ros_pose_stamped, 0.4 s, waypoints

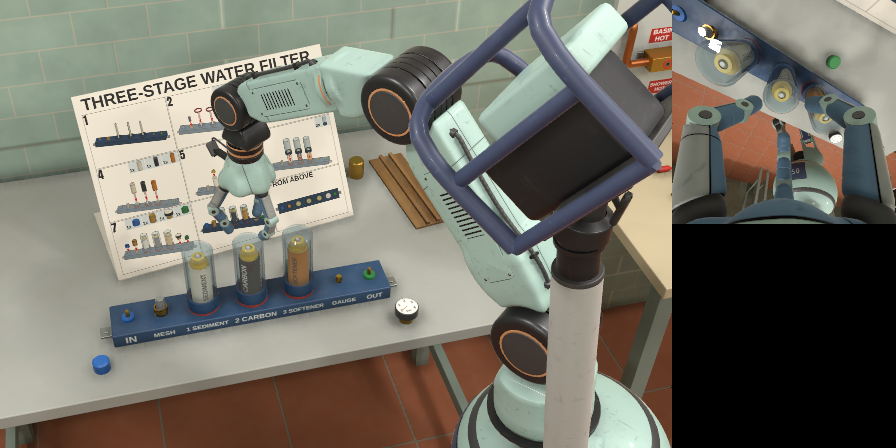R 503 -192 211, 0 1 -100, -85 -53 -1, 54, tips 0 -36 146, 30 18 145, -30 17 146. Base. Camera -3 930 1266, 22 -72 -65, -95 -30 1
pose: {position: {x: 0.5030, y: -0.1919, z: 0.2111}, orientation: {x: -0.874, y: 0.486, z: 0.000, w: 0.003}}
gripper: {position: 0.0544}
thumb: {thumb_x: 0.0000, thumb_y: -0.0363, thumb_z: 0.1460}
index: {index_x: 0.0304, index_y: 0.0176, index_z: 0.1454}
middle: {middle_x: -0.0296, middle_y: 0.0169, middle_z: 0.1457}
base: {forward: 0.0000, left: 0.0000, turn_left: 0.000}

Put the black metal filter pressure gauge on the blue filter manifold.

pose: {position: {x: 0.4358, y: -0.2065, z: 0.2666}, orientation: {x: -0.981, y: 0.193, z: -0.004, w: 0.014}}
gripper: {position: 0.0580}
thumb: {thumb_x: 0.0000, thumb_y: -0.0372, thumb_z: 0.1468}
index: {index_x: 0.0320, index_y: 0.0188, index_z: 0.1462}
middle: {middle_x: -0.0325, middle_y: 0.0183, middle_z: 0.1465}
base: {forward: -0.0001, left: 0.0000, turn_left: 0.000}
